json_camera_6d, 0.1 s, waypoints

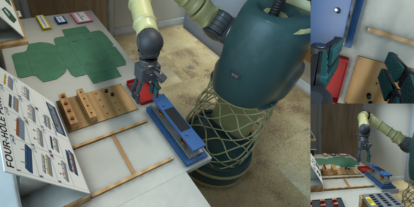R -41 -36 927, -10 71 70, -86 29 -42, 68. Base. Camera 756, 11 -70 -70
{"arm": {"position": [-0.041, -0.036, 0.927], "rotation": [0.503, 0.641, -0.580, -0.859, 0.291, -0.422], "gripper": 0.068}, "base": [0.000, 0.000, 0.000]}

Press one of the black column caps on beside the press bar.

{"arm": {"position": [-0.125, -0.073, 0.968], "rotation": [0.501, 0.645, -0.576, -0.858, 0.281, -0.431], "gripper": 0.068}, "base": [0.000, 0.000, 0.000]}
